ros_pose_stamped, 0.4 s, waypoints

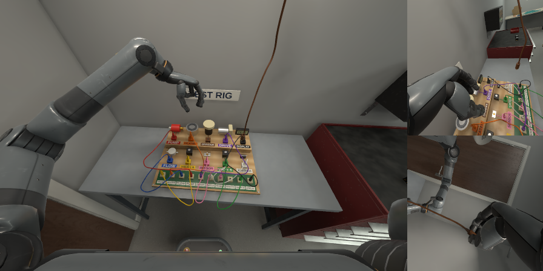R 482 -140 796, 74 57 -37, -59 80 6, 7, tips 16 34 123, 25 59 125, 6 57 125, -14 43 56. L 551 40 333, -28 -21 -94, -58 81 -1, 37, tips 17 -20 124, 26 -73 125, 6 -74 125, -13 -40 67. Base. Head 0 49. Camera 129 0 642, 66 0 -75, 0 -100 0
right_pose: {position: {x: 0.4819, y: -0.1396, z: 0.7964}, orientation: {x: -0.244, y: 0.789, z: 0.198, w: 0.528}}
right_gripper: {position: 0.0071}
right_thumb: {thumb_x: 0.0165, thumb_y: 0.0344, thumb_z: 0.1231}
right_index: {index_x: 0.0245, index_y: 0.0587, index_z: 0.1246}
right_middle: {middle_x: 0.0056, middle_y: 0.0574, middle_z: 0.1248}
right_ring: {ring_x: -0.0136, ring_y: 0.0432, ring_z: 0.0560}
left_pose: {position: {x: 0.5505, y: 0.0395, z: 0.3331}, orientation: {x: 0.302, y: -0.937, z: 0.056, w: 0.166}}
left_gripper: {position: 0.0366}
left_thumb: {thumb_x: 0.0170, thumb_y: -0.0205, thumb_z: 0.1238}
left_index: {index_x: 0.0259, index_y: -0.0735, index_z: 0.1248}
left_middle: {middle_x: 0.0056, middle_y: -0.0736, middle_z: 0.1246}
left_ring: {ring_x: -0.0131, ring_y: -0.0398, ring_z: 0.0667}
base: {forward: 0.0000, left: 0.0000, turn_left: 0.000}
head: {pan: 0.000, tilt: 0.849}

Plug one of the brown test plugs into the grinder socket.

right_pose: {position: {x: 0.4763, y: -0.0734, z: 0.8181}, orientation: {x: -0.249, y: 0.783, z: 0.190, w: 0.537}}
right_gripper: {position: 0.0000}
right_thumb: {thumb_x: 0.0182, thumb_y: 0.0469, thumb_z: 0.1190}
right_index: {index_x: 0.0236, index_y: 0.0520, index_z: 0.1224}
right_middle: {middle_x: 0.0056, middle_y: 0.0515, middle_z: 0.1218}
right_ring: {ring_x: -0.0134, ring_y: 0.0433, ring_z: 0.0560}
left_pose: {position: {x: 0.5503, y: 0.0391, z: 0.3335}, orientation: {x: 0.302, y: -0.937, z: 0.057, w: 0.166}}
left_gripper: {position: 0.0368}
left_thumb: {thumb_x: 0.0170, thumb_y: -0.0202, thumb_z: 0.1238}
left_index: {index_x: 0.0255, index_y: -0.0739, index_z: 0.1248}
left_middle: {middle_x: 0.0056, middle_y: -0.0737, middle_z: 0.1246}
left_ring: {ring_x: -0.0132, ring_y: -0.0398, ring_z: 0.0668}
